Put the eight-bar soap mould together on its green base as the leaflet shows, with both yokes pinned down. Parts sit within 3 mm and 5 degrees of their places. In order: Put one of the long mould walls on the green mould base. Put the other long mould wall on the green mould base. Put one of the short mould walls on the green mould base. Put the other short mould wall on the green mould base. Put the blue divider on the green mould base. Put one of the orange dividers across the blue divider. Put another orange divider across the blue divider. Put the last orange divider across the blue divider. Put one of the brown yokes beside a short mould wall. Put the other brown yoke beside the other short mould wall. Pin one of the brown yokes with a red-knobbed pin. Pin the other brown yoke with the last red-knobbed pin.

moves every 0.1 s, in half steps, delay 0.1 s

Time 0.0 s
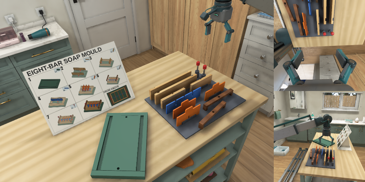C538 R582599458500600500448500586096e598550441

hold
B505500500
B518500500
B534500500
B547501500
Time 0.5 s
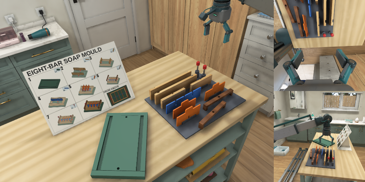C538 R576599454500600500448500586096e593550437

B551501500
B547500500
B535500500
B518500500
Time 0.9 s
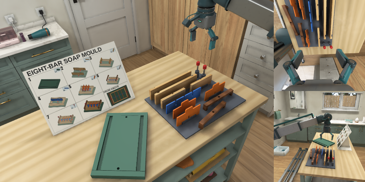C538 R559599444500600500448500586096e576550427

hold
hold
hold
hold
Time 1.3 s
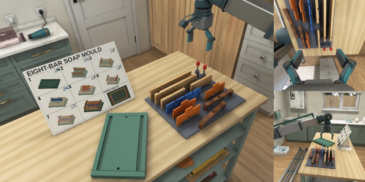C538 R559599443500600500448500586096e575550426

hold
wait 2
R500498500
R500486500e500486500
R500470500e500470500
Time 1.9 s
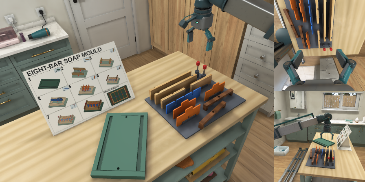C538 R558599443500600500448500586096e575549426

R500452500e500452500
R500444500e500444500
R500446500e500446500
R500458500e500458500
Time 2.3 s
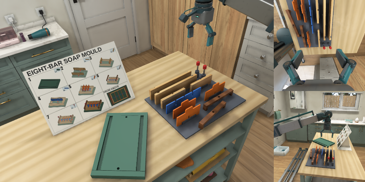C538 R558591443500600500448500586096e575541426

hold
hold
hold
hold
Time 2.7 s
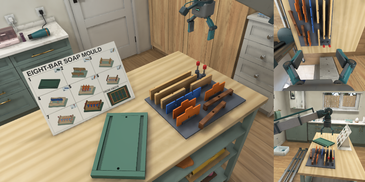C538 R558587443500600500448500586096e575538426

R481510512500500500460
R461526526500500500460
R444558539500498500460
R435586544500498500460
R436610543500498500460
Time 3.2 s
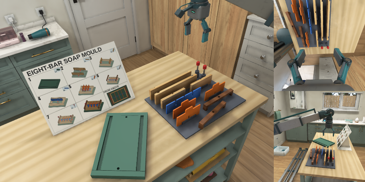C538 R552593448500600500448500585073e568544431

R441622538500498500461
R453632530
R466634521
R479628512
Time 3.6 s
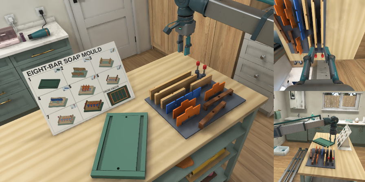C538 R543613454500600500447501585027e560563437

R488616508
R496592504
R498568501
R500540500
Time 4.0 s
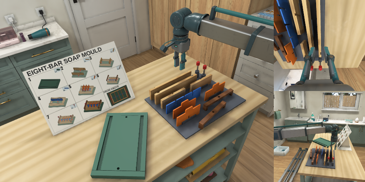C538 R541632455500600500447500585027e558578438

hold
R500506500
hold
hold
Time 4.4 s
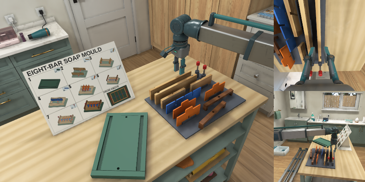C538 R541635455500600500447500585027e558580438

hold
R487500491
R471502481
R453504472
R446512469
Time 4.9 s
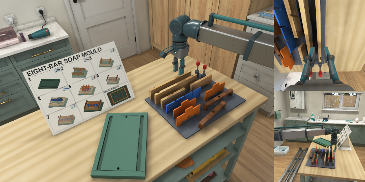C538 R538635453500600500447500585027e555580436

R454528471
R467546478
R483554488
R491550495
